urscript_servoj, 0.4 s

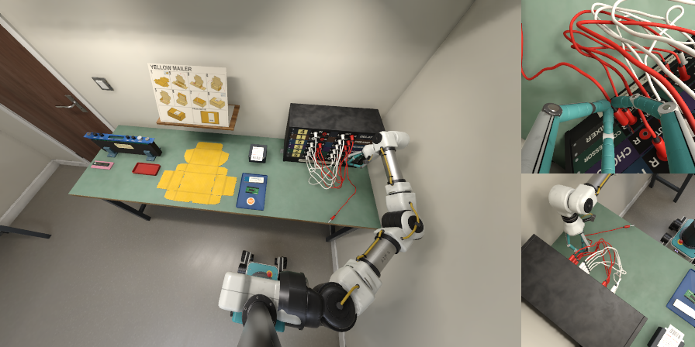R joints 87 49 -71 61 93 -88 -18, 731 -420 994, 18 28 -94, 84 45 30, 0, tips 0 -2 199, 9 6 199, -4 3 201. Torso joints 350. Base. Camera 78 1 1859, 50 8 -86, 16 -99 -1
servoj([1.5172, 0.8480, -1.2373, 1.0728, 1.6245, -1.5276, -0.3068])
rq_move(255)
set_thumb([0.000, -0.002, 0.199])
set_index([0.009, 0.006, 0.199])
set_middle([-0.004, 0.003, 0.201])
set_torso([0.350])
set_base([0.000, 0.000, 0.0000])

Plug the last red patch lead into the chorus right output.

servoj([1.4970, 0.8564, -1.2114, 1.0962, 1.6580, -1.5047, -0.2387])
rq_move(241)
set_thumb([0.000, 0.011, 0.194])
set_index([-0.006, -0.003, 0.193])
set_middle([0.015, -0.008, 0.192])
set_base([0.000, 0.000, 0.0002])
